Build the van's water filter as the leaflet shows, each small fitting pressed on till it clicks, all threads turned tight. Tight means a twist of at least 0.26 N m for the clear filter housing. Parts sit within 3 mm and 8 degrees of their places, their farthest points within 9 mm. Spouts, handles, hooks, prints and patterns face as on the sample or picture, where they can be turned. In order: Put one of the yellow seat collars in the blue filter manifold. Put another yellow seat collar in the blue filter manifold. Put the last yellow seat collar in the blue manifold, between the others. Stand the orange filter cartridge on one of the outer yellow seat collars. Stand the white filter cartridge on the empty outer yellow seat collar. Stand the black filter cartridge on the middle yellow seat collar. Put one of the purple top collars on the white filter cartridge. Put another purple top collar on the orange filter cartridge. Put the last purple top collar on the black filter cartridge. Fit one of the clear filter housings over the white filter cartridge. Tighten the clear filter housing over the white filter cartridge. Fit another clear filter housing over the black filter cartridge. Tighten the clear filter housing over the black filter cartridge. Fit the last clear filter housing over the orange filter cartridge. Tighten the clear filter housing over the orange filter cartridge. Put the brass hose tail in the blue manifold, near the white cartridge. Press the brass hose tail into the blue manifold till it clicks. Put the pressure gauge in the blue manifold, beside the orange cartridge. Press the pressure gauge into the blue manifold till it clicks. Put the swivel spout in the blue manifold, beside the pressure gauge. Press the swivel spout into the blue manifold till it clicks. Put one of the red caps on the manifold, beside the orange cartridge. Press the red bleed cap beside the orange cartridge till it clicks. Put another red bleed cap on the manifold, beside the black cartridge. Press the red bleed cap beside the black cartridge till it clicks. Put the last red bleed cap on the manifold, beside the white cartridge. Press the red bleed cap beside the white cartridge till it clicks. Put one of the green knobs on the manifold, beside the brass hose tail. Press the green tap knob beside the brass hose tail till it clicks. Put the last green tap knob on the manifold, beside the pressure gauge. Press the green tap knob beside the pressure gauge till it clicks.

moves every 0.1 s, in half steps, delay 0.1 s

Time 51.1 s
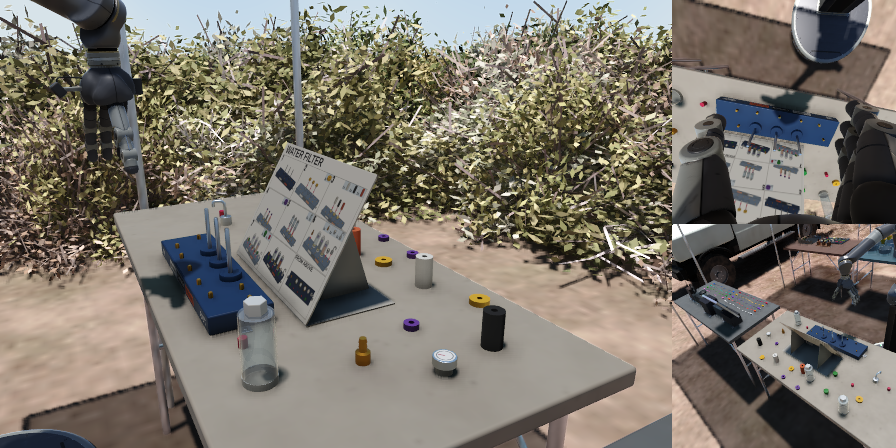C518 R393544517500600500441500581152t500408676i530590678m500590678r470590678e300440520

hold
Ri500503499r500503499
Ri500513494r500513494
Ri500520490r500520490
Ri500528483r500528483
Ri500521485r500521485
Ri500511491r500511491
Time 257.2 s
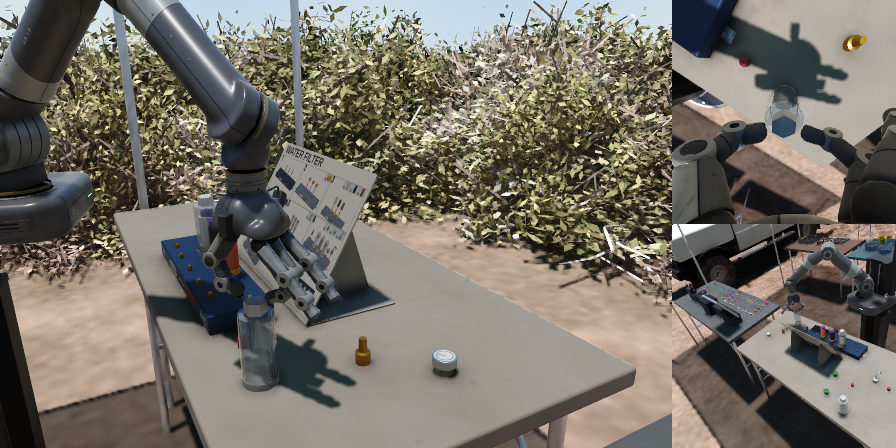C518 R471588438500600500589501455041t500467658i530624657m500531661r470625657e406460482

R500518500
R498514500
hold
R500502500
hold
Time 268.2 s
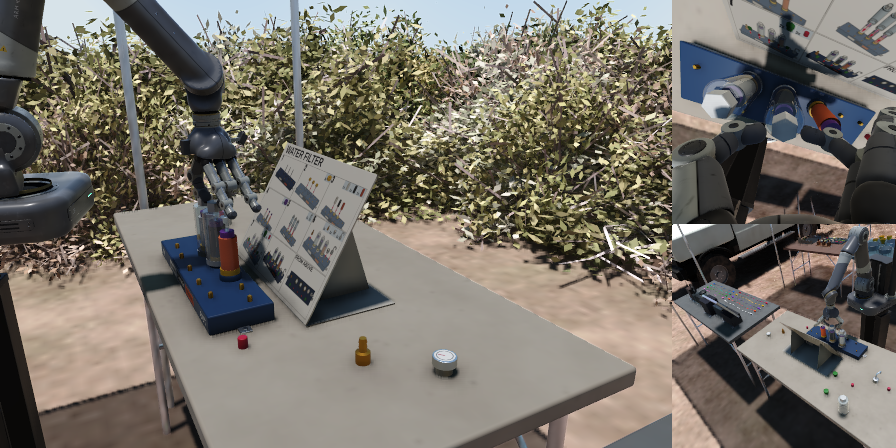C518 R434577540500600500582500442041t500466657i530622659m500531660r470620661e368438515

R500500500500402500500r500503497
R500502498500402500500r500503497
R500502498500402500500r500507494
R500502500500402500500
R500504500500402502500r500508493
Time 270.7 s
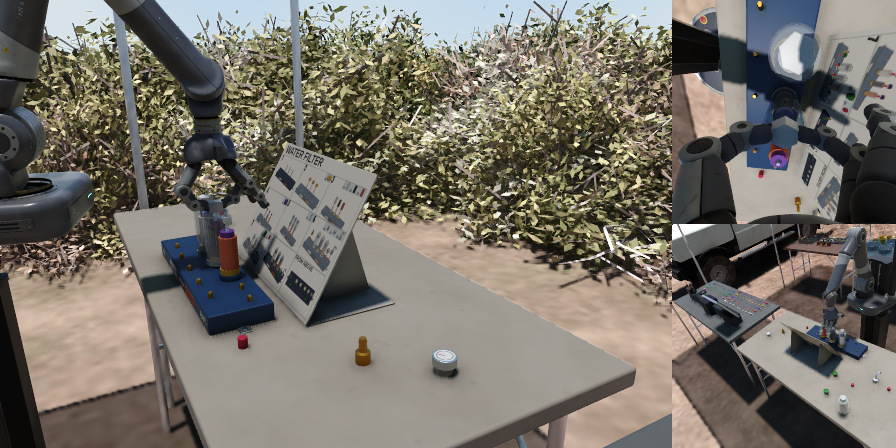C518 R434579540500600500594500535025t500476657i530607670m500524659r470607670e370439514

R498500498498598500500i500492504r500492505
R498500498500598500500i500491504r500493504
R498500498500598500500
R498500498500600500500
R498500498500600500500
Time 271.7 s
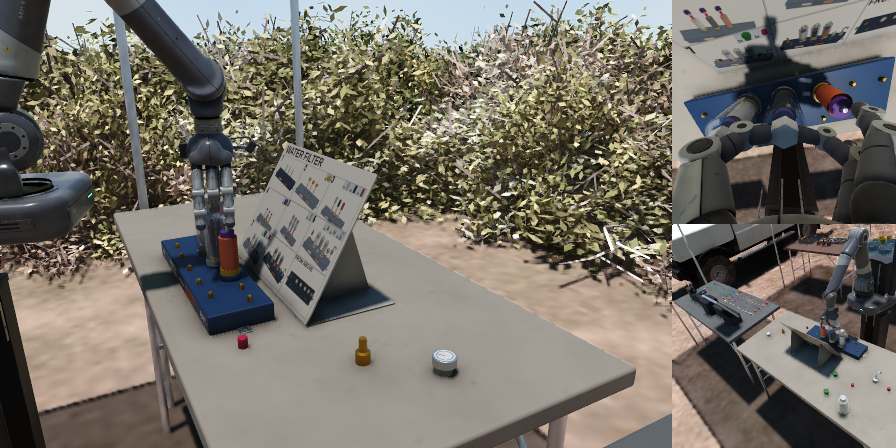C518 R434580540500600500503500400025t500475657i530596675m500524659r470599675e369439518

R496500497500598500500
R496500497500598500500
R496500499500598500500
R496500499500600500500
R496500499500600502500
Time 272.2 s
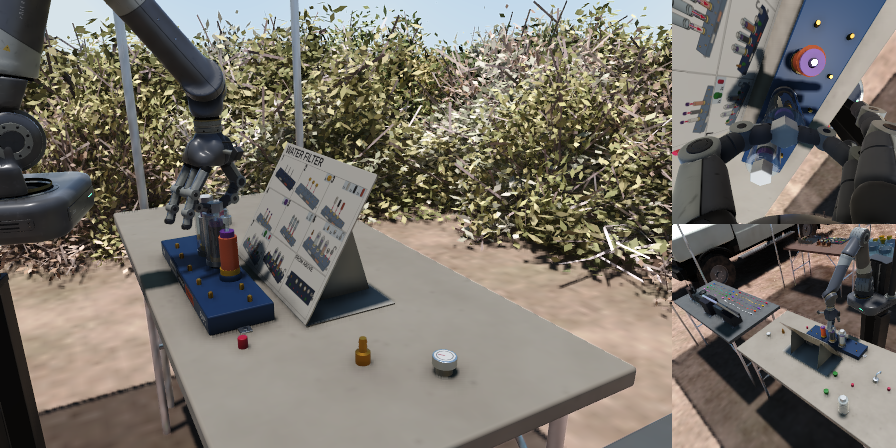C518 R434580540500600500420500440025t500475657i530596675m500524659r470599675e368439520

R496500499500592502500
R496500499498556500500
hold
R496500499500502500500
hold
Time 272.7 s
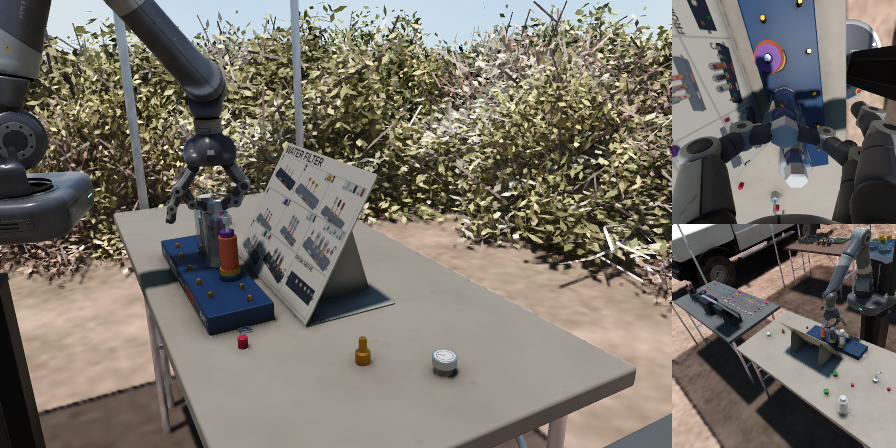C518 R434580540500600500402500480025t500475657i530596675m500524659r470599675e368439521

Rt500513494i500499501m500478489r500499500
R496498499t500504498m500492497
Rt500499500i500500499m500500501r500501500
Rt500498500i500500499m500502500r500501500
Rt500498500m500503500
R498498500t500497500i500501500m500504499
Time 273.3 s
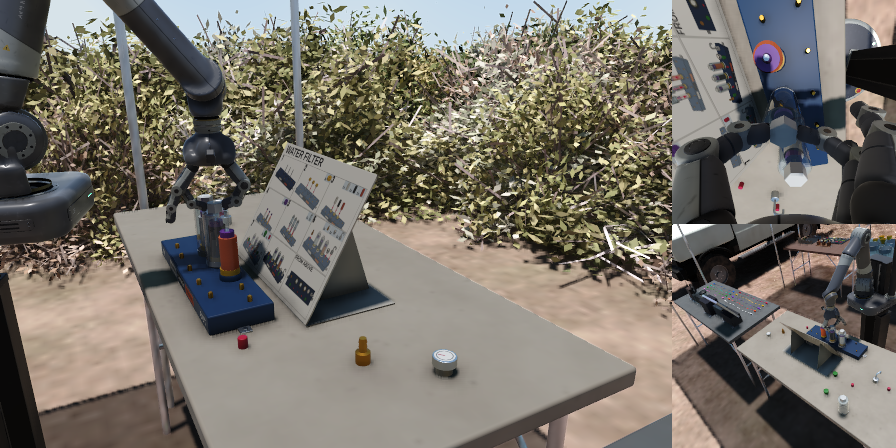C518 R434580540500600500402500480030t500472657i530595675m500525660r470599675e368439521

R500498500500492500500t500495500i500511495m500505500r500512492
R500496500500456500500t500494501i500520490r500519488
R500494500500420500500t500496500i500523486r500520487
R500492500502404500500t500498500i500517488r500514490
R500492500502402500500i500510492m500501500
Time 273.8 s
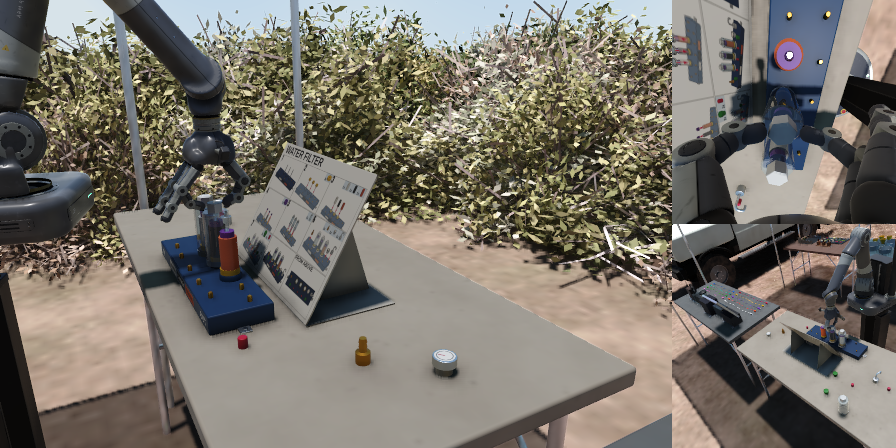C518 R433578540499600500425500434040t500466657i530618662m500530660r470620662e367439519

R502494500500402500500i500506495r500504496
R500496500500402500500t500501500r500503497
R500498500500402500500
R500498500502402500500
R500498500502402500500
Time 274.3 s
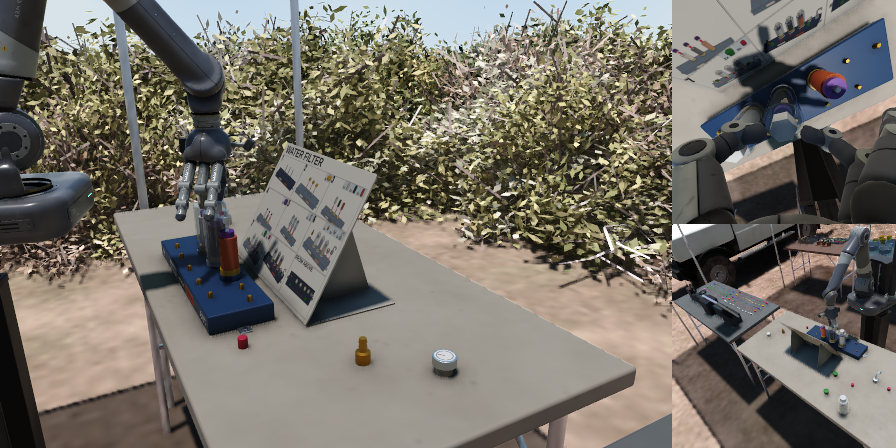C518 R434577540500600500510500400041t500467657i530624657m500531660r470624657e367439517

R500498500500402500500
R500498500500402500500
R500498500502402500500
R500500500502402500500
R500500500500402500500
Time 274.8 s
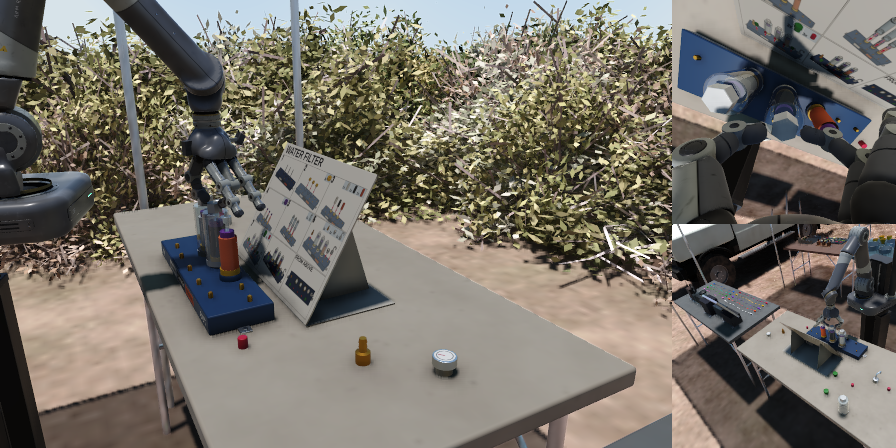C518 R434577540500600500587501450040t500467657i530624657m500531660r470624657e368438515

R500502500500402500500
R500502500500402500500
R500502498500402500500
R500502498502402500500
R500504500502402500500
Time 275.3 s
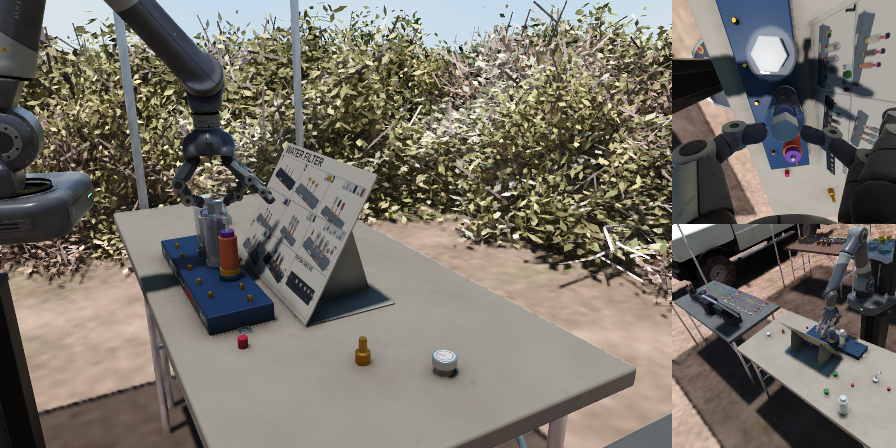C518 R434577540500600500591500542040t500467657i530624657m500531660r470624657e369439514

R500506500500402500500
R500508500500402500500
R500510500500410500500
R500506500500444500500
R498502500
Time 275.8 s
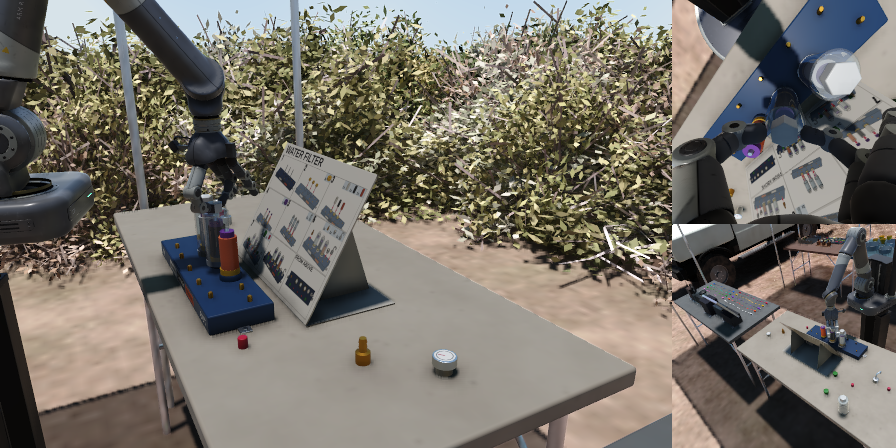C518 R434579540500600500532500595040t500467657i530624657m500531660r470624657e371439513

hold
hold
R500502500500500500500t500505500m500496500
Rt500512500m500488500
Rt500504499i500498502m500493498r500498502
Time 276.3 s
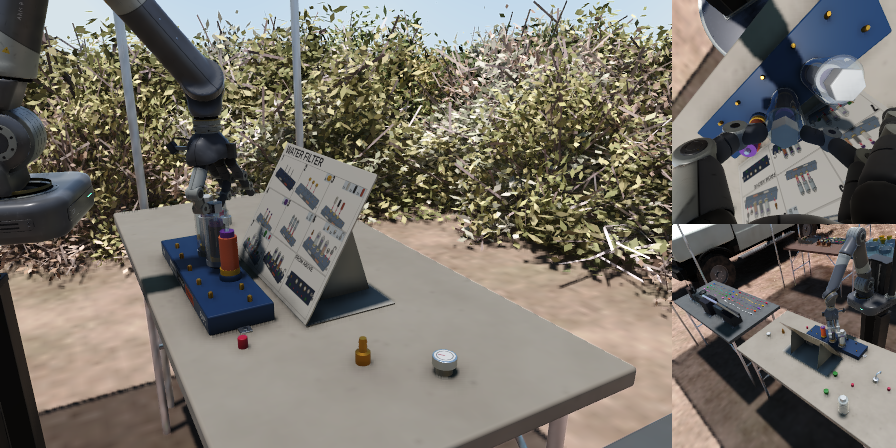C518 R433580540500600500531500595032t500471657i530624657m500527660r470624657e371439513

Rt500501500i500501499m500499500r500501500
R500500498t500501498i500499501m500492496r500499501
R500500498500508500500t500509496i500495504m500481491r500496504
R500500498500542500500t500516492i500493506m500471484r500492507
R500500498500580500500i500492506m500472484r500491507
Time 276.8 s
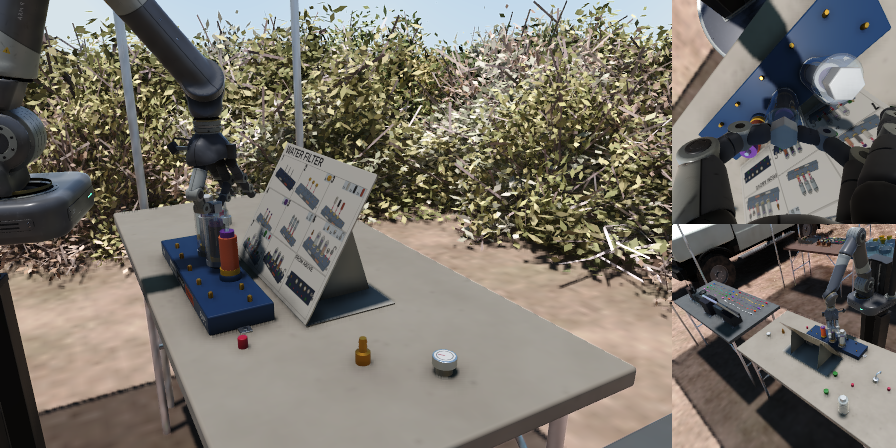C518 R434580540500600500544500590026t500474656i530620661m500523659r470620661e371439513

R500498498500596500500t500516492i500492506m500471484r500491507
R498498498500600500500i500492506r500493505
R498500498500600500500t500516492i500492505r500493505
R498500498500602500500i500492505
R499500496500600500500i500492505r500496503
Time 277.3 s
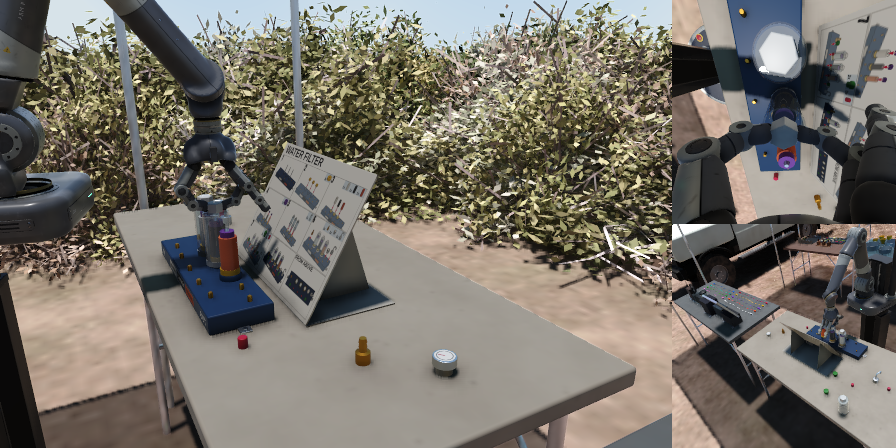C518 R434580540500600500598500517025t500475657i530607670m500523659r470609670e370439515

R499500496500600500500i500492505m500471483r500499501
R497500495500600502500i500493504
R496500497500600502500
R496500497500600500500
R496500497500600500500i500498501
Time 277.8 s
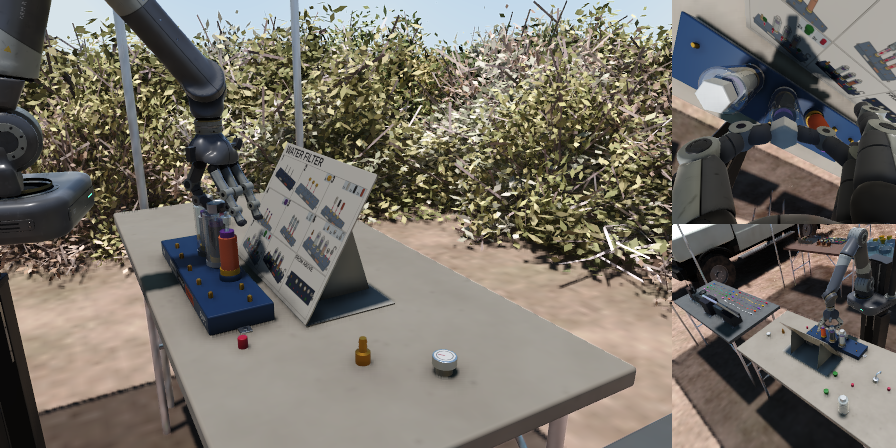C518 R434580540500600500572500430025t500475657i530599675m500523659r470607671e370439517

R496500497500602500500
R494500497500600500500
R494500497500600500500
R494500499500600502500
R494500499500600502500
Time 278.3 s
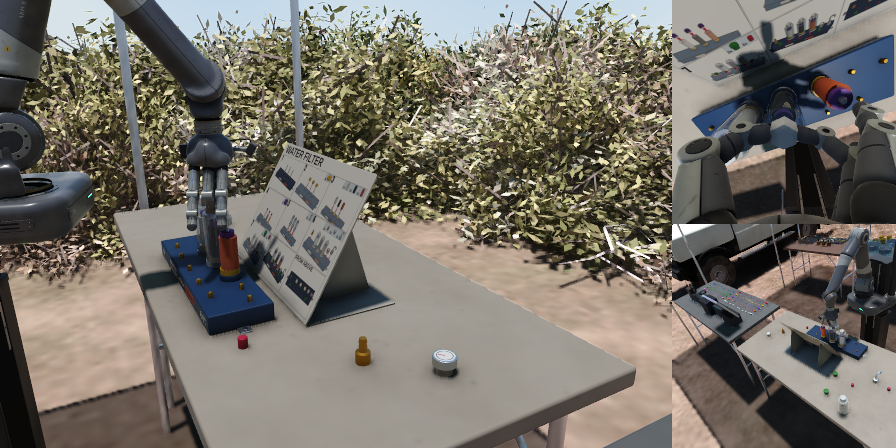C518 R434580540500600500485500401025t500475657i530598675m500523659r470607671e369439519

R496500499500600500500
R496500501498600500500
R496500501498600500500
R496500501500600500500
R496500501500594500500
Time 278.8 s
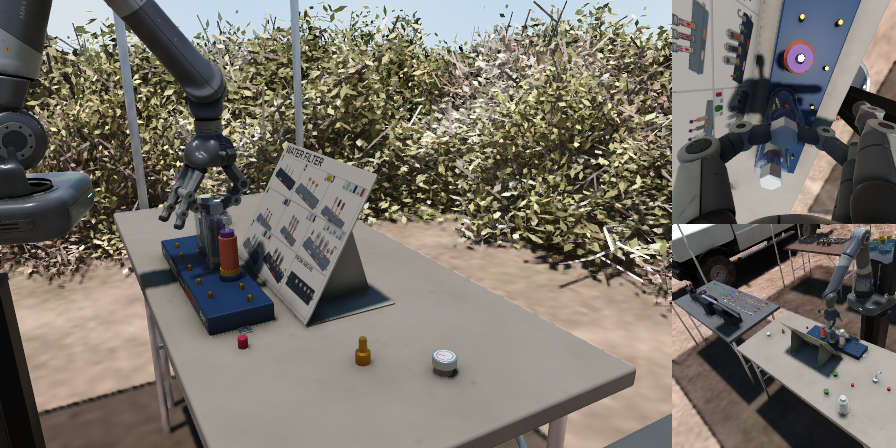C518 R434580540500600500411500455025t500475657i530598675m500523660r470607671e368440522

R496500501500558500500
R498500502500520500500
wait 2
R498498502t500508497m500484493
Rt500499500m500499500
R498498502t500498500m500501500
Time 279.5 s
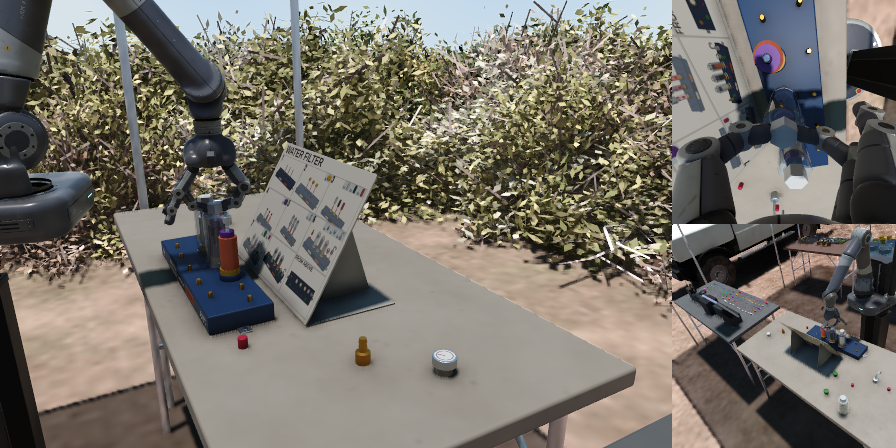C518 R434580540500600500402500480026t500473657i530598675m500523660r470607671e368440522

R498498502t500498500m500502500
Rt500497500m500503500
R500498502500492500500t500494501i500508496m500507500r500505497
R500496500500458500500t500494501i500516491r500509494
R500492500500420500500t500497500i500516490r500511491
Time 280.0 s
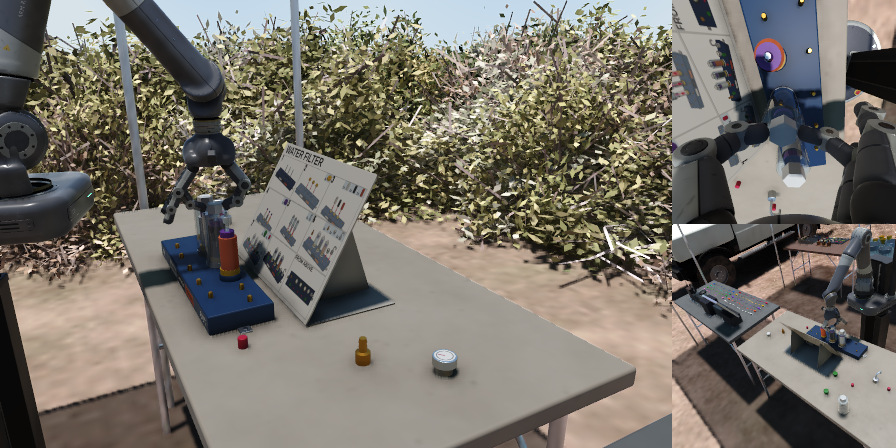C518 R434580540500600500406500466039t500467658i530606672m500530660r470611668e368439522

R500492498500404500500t500499500i500511492m500501500r500509492
R500494500500402500500i500505496r500509492
R500496500500402500500i500505496r500507494
R500496500502402500500i500506495
R500496500502402500500
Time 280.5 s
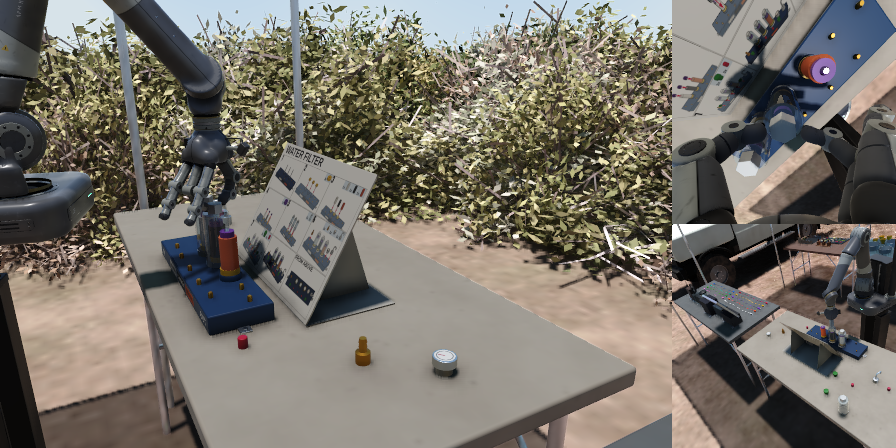C518 R433578540500600500472500404042t500466658i530614666m500531660r470623658e367439519

R500496500500402500500i500512489r500501499
R500498500500402500500
R500498500500402500500i500511490
R500498498502402500500i500509492
R500500500502402500500i500505496
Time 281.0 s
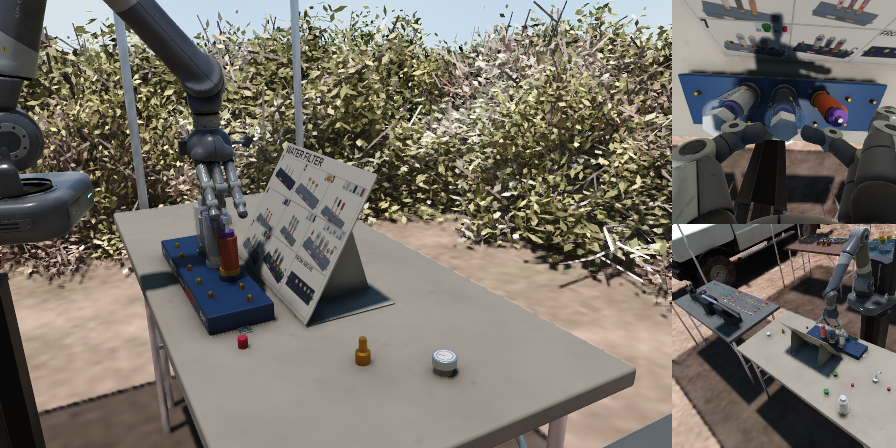C518 R434577540500600500562500421041t500466658i530621660m500531660r470624657e368439517

R500500500500402500500i500505496
R500500500500402500500i500501499
R500500500500402500500
R500502500500402500500i500501499
R500504500500402500500
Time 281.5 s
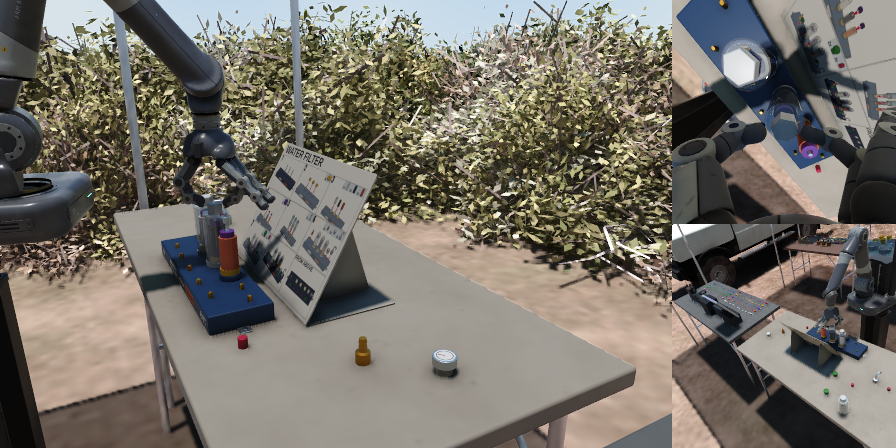C518 R434578540500600500600500505041t500466658i530623658m500531660r470624657e368439515

R500504498500402500500
R500504498502402500500
R500506500502402500500
R500508500500402500500
R500508500500408500500
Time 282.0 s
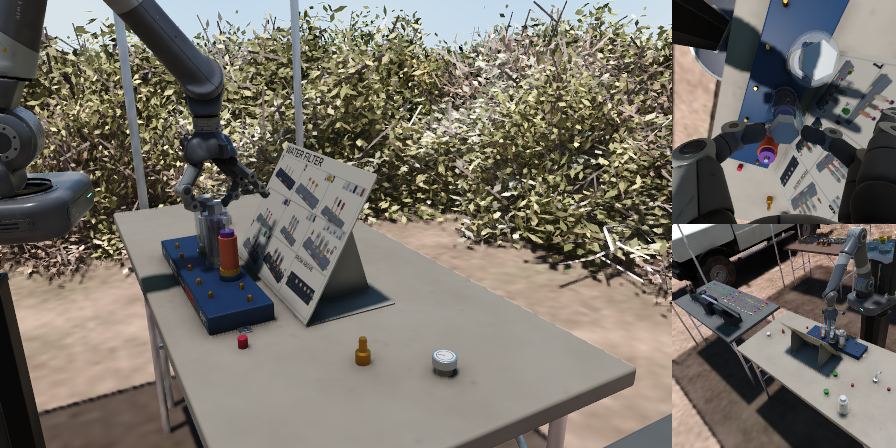C518 R434579540500600500554500584041t500466658i530623658m500531660r470624657e370439514

R500506500500444500500
R498502500500482500500
hold
hold
Rt500505500m500495500
R502502500t500512500m500488500
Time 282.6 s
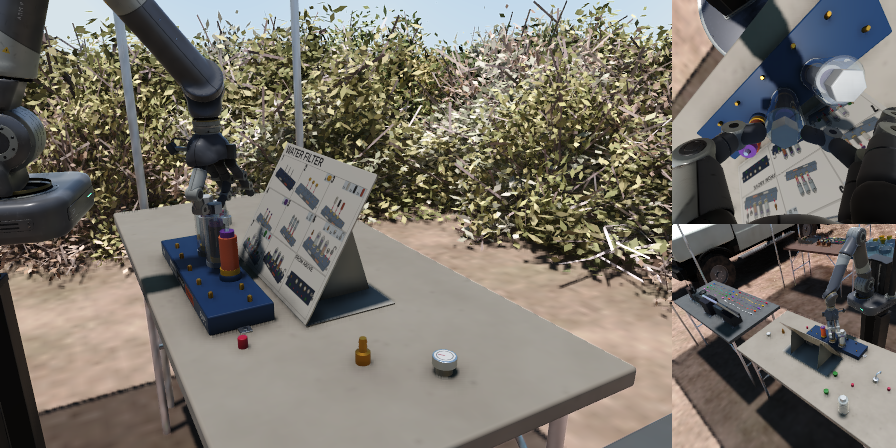C518 R433580540500600500531500595041t500466658i530623658m500531660r470624657e371439514

Rt500505498i500500499m500493497r500498502
Rt500501500i500501499m500499500r500501500
Rt500501499i500501499m500492497r500499501
R500500498500508500500t500509496i500499500m500481492r500494505
R500500498500542500500t500515492i500496503m500472484r500493506
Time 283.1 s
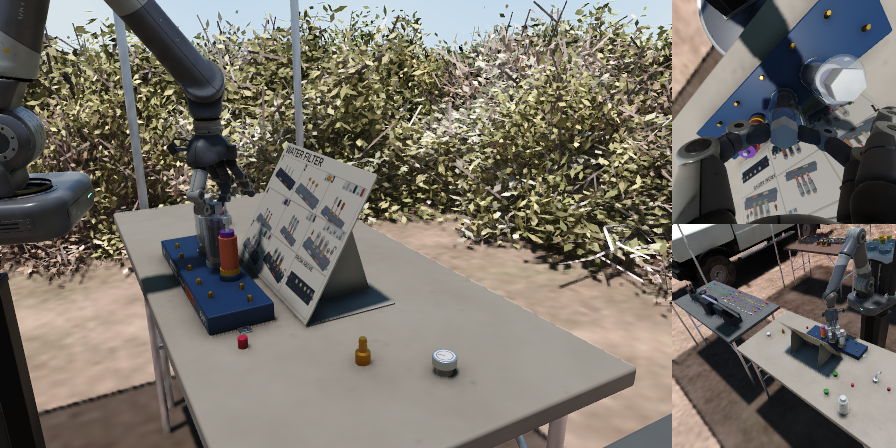C518 R434580540500600500532500595028t500472657i530621660m500524660r470624658e371439514

R498500498500580500500t500516491i500493505m500472483r500492506
R498500498500596500500t500517492i500495504m500471483r500492506
R499498496500600500500i500497502r500492506
R498498498500600502500i500499501r500492505
R498500498500600502500m500470483r500492505
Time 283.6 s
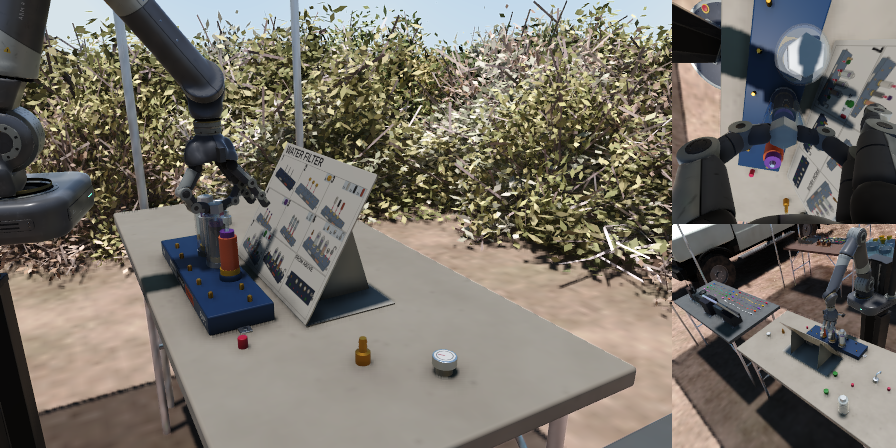C518 R434581540500600500589500545025t500474657i530610669m500523660r470612667e371439516

R496500497498600500500i500497502r500492505
R496500497498600500500i500498501r500492505
R496500497500600500500r500492504
R496500497500600502500i500499501r500494503
R496500497500600502500i500496502m500471483r500496502
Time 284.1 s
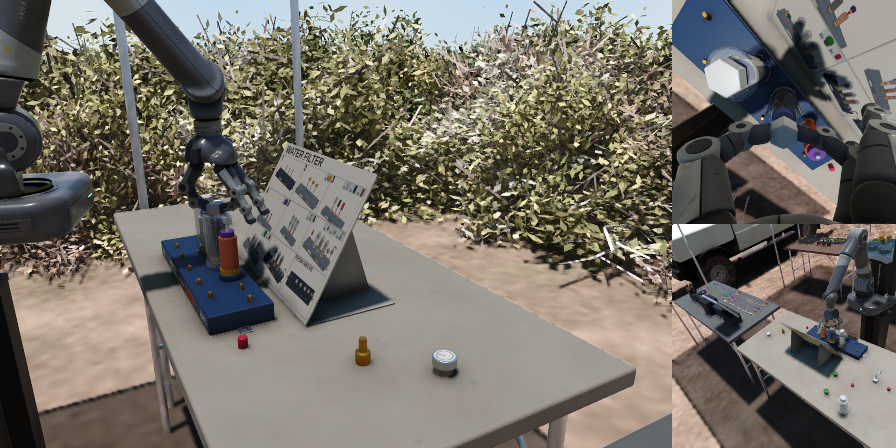C518 R434581540500600500588500453025t500474657i530607671m500523660r470599674e370439518

R496500497500600500500i500497502r500496502
R496500497500600500500
R496500499500600500500i500498501m500471484e493500515
R496500499500602500500t500516492i500499500
R496500499500600500500
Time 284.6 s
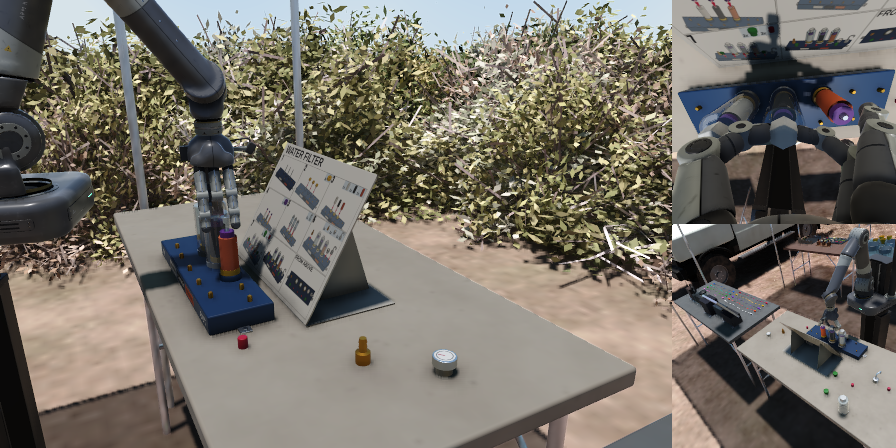C518 R434581540500600500513500401025t500474657i530603673m500523660r470595676e369440521

R496500499500600500500t500515492i500498501m500472484
R496500499500600500500i500496502
R496500501500600500500
R496500501500600500500
R496500501500598500500i500498501
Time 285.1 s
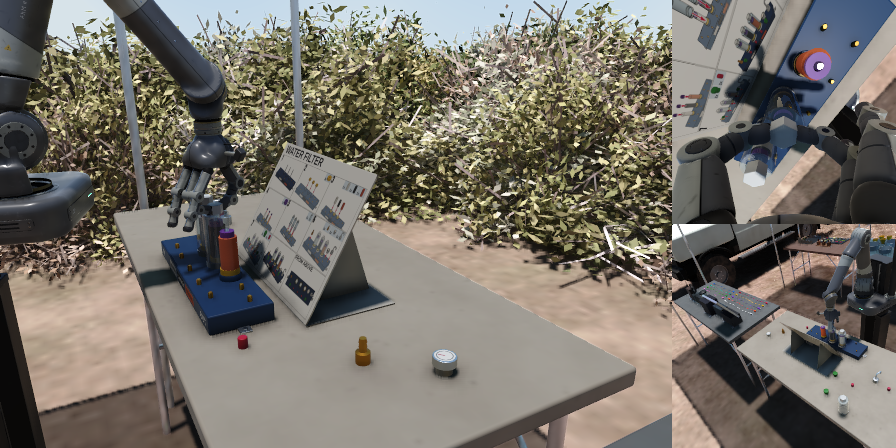C518 R434581540500600500426500432025t500474657i530600675m500523660r470595677e368440524

R498500502500592500500
R498500502500558500500
R498500502500520500500
hold
hold
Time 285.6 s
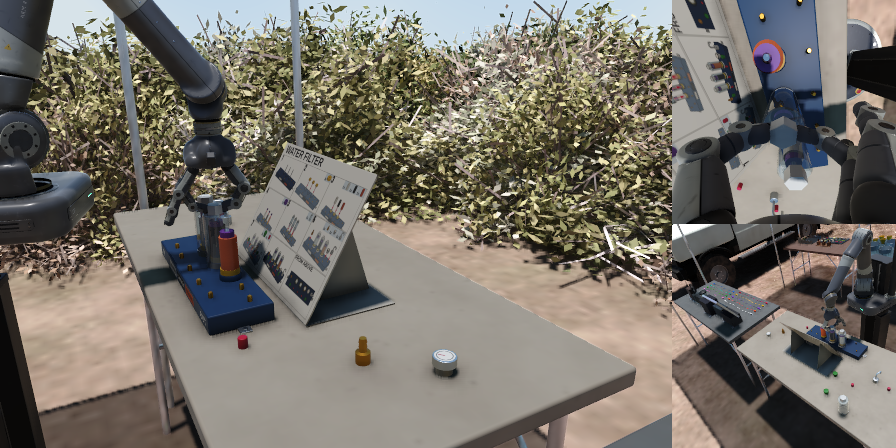C518 R434581540500600500402500480025t500474657i530598675m500522660r470595677e368440525

R498498502500500500500t500508497m500485494
Rt500500501m500499500
Rt500499500m500501500
Rt500498499m500502499
Rt500497499m500503499
R500498500500492500500t500493501i500508496m500507500r500509496
R500494500500456500500t500493501i500516491r500517491
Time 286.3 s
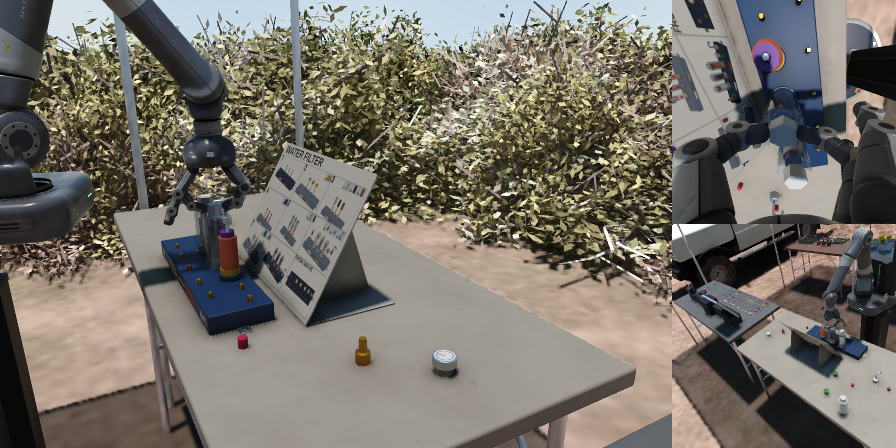C518 R434581540500600500403500477034t500469657i530600674m500527660r470597676e367440525

R500490500500418500500t500497500i500520487m500504500r500517490
R500490500500402500500i500515489r500514491
R500492500500400500500t500501500i500511491r500512491
R500496500500398500500i500505496r500511491
R500496500502398500500i500505496
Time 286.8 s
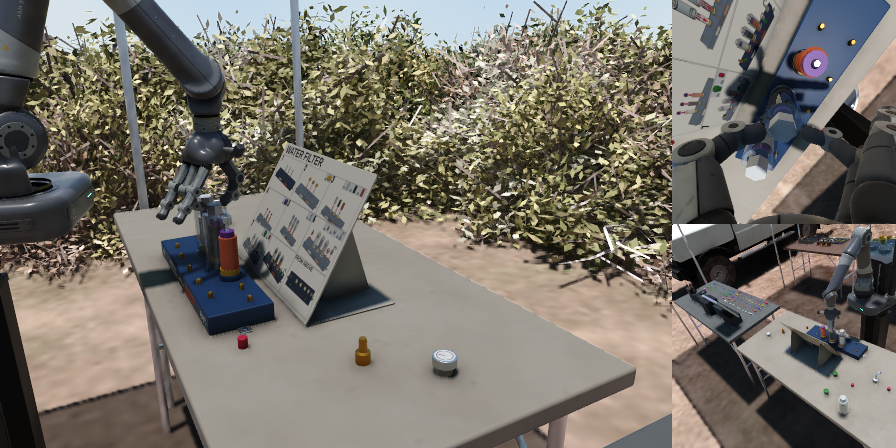C518 R433578540500600500456499410041t500466658i530621660m500531660r470620661e367439521

R500496498502400500500i500503497
R500498498500404500500r500502498
R500500500500404500500i500503497
R500500500502404500500r500501499
R500502500502404500500
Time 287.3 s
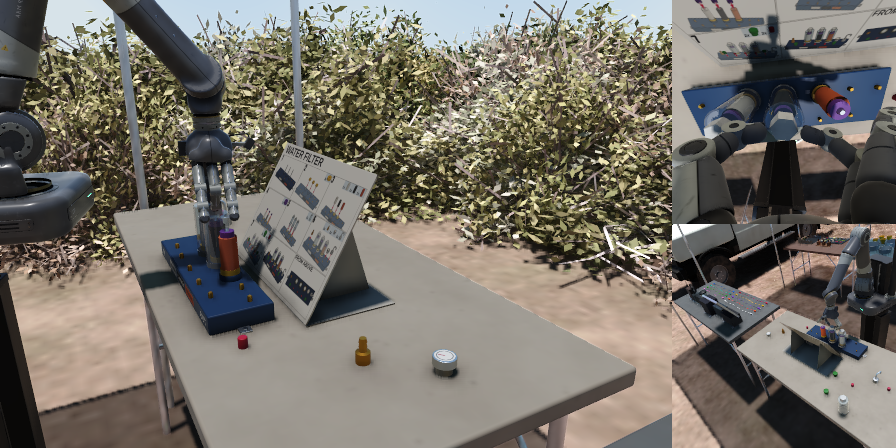C518 R434578540500600500548500412041t500467658i530622660m500531660r470624657e367439518

R500502500500404500500
R500504500500404500500
R500504500500404500500
R500508498500402500500
R500510500502404500500
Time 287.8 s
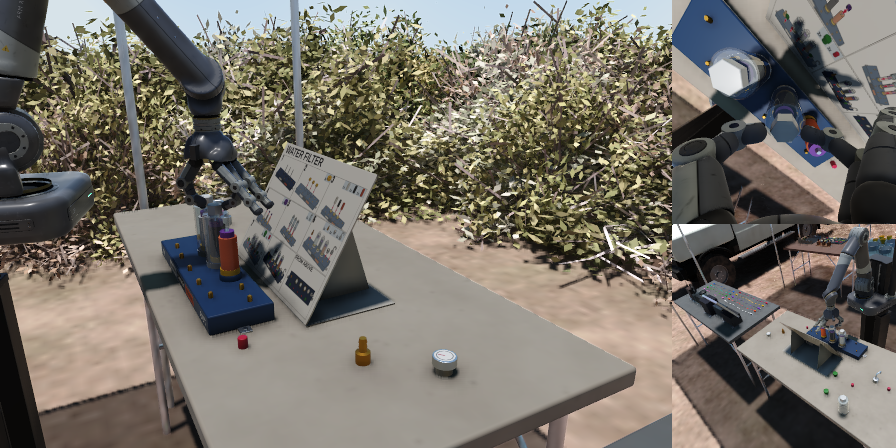C518 R434579540500600500599500487041t500467658i530622659m500531660r470624657e369439517

R500510500502426500500
R500504500500466500500
hold
R500500500500500500500
hold
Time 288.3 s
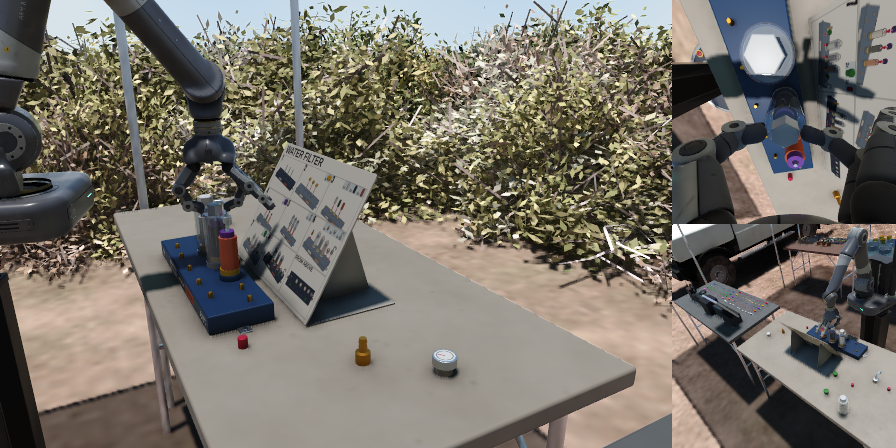C518 R434581540500600500598500521041t500467658i530622659m500531660r470624657e370439517

hold
Rt500509500i500503498m500492500
R498502500t500503499m500497499
Rt500508497i500499501m500488495r500495504
Rt500505500i500501499m500499500r500501500
Rt500501500i500499500m500495499r500501500
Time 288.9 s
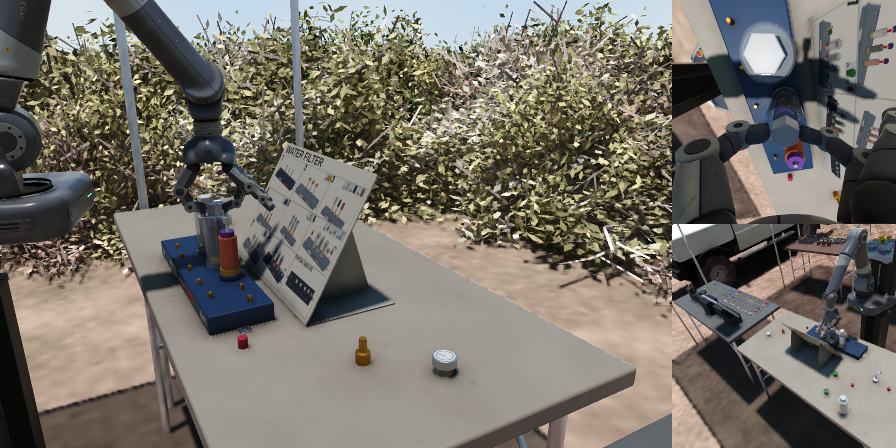C518 R434581540500600500598500520029t500473656i530624658m500525659r470622659e371439517

R498498500500506500500t500505497i500497502m500485493r500496503
R500500500500538500500t500512493i500495504m500474486r500493506
R500502500500574500500t500514493i500495504m500472484r500490508
R498500500500588500500t500516493i500495504m500472485r500494504
R498500500498590500500i500496503r500496503
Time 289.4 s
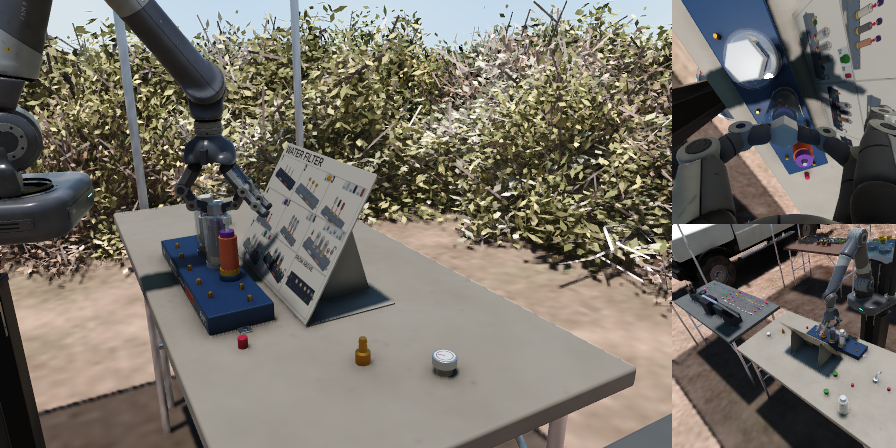C518 R434581540500600500599500483026t500474656i530613667m500524659r470612667e370439518

R498500500498590500500i500497502m500471484r500499501
R498500500500590500500t500516492i500497502r500501499
R498500500500590500500
R498500500500590500500
R498500500500590500500i500498501r500496502
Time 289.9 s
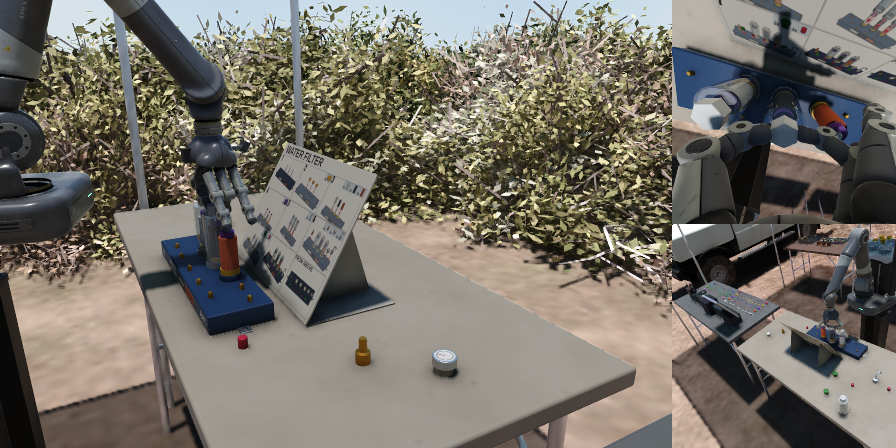C518 R434581540500600500551500414025t500475657i530609670m500523659r470608670e370440520

R498502500500590500500r500494503
R498502500498588500500
R498500500498584500500i500497502r500494503
R498500500500566500500i500496502r500494503
R498502500500546500500
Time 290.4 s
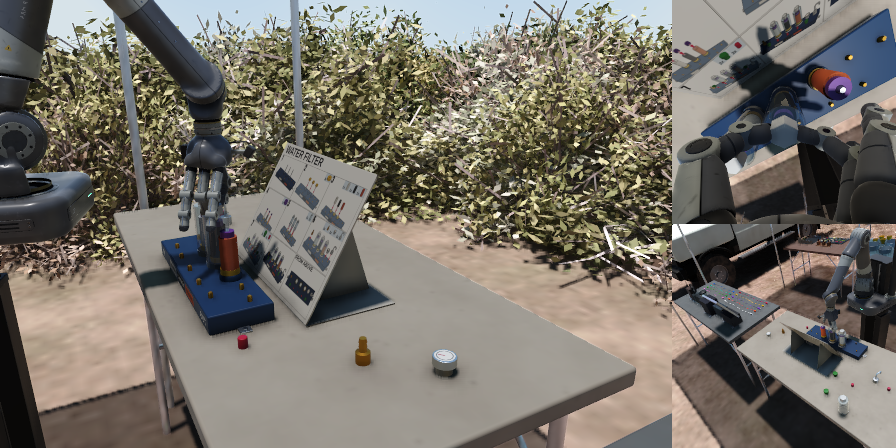C518 R434581540500600500472500404025t500475657i530605672m500523660r470601673e369440522

R498502498500536500500r500495502
R498502500500532500500i500497501
R498502500500524502500i500496502
R498502498500518502500
R498502498500514500500i500496502m500471483
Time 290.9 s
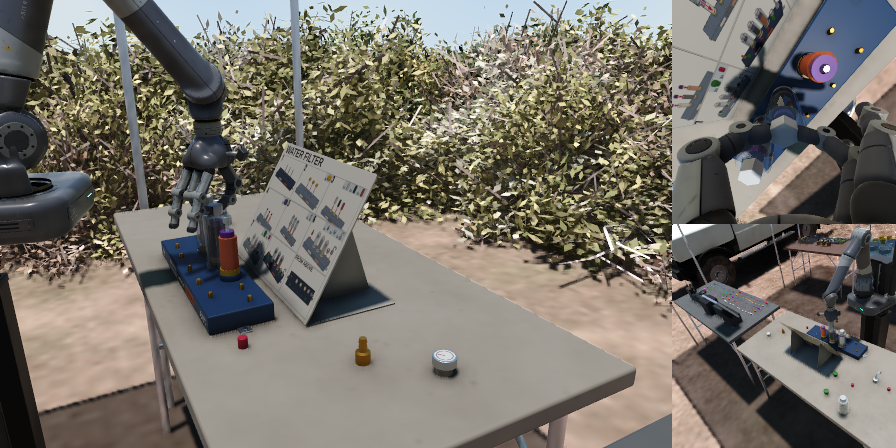C518 R434581540499600500446500416026t500474657i530600674m500523660r470595676e369440523

R500500500500496500500
hold
hold
hold
Ri500498500
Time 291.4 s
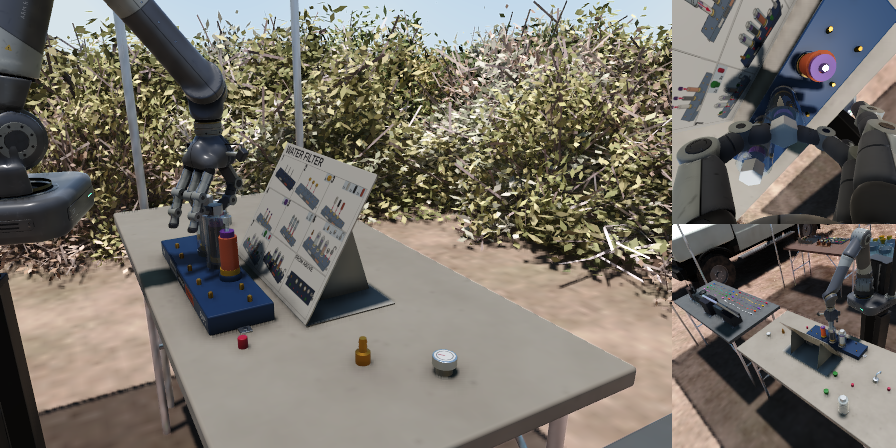C518 R434581540499600500446500416025t500474657i530596676m500523660r470595676e369440523

R500500500500502500500
R500500500500506500500
R500500500500510500500
R500500500500512500500
R500500500500510500500
R500500500500508500500
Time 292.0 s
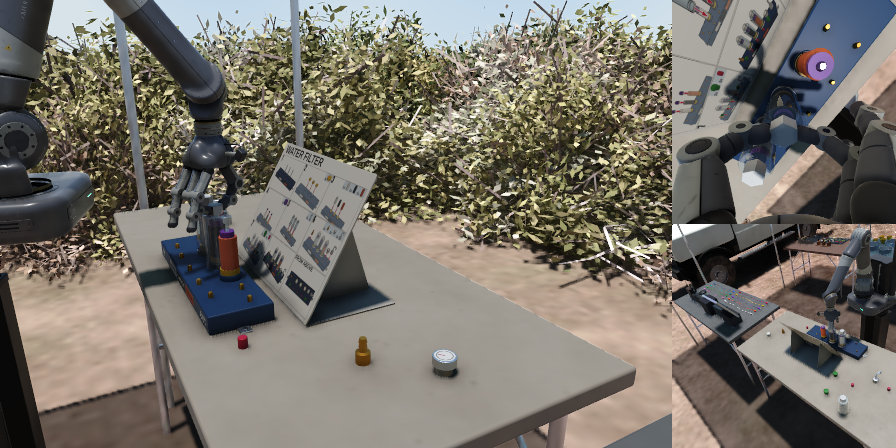C518 R434581540500600500442500418026t500474657i530594676m500523660r470595676e369440523

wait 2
Rt500511495m500480490
R500498500t500503499m500495498
Rt500499500m500501500
Rt500497500m500502500
Rt500496500m500503500
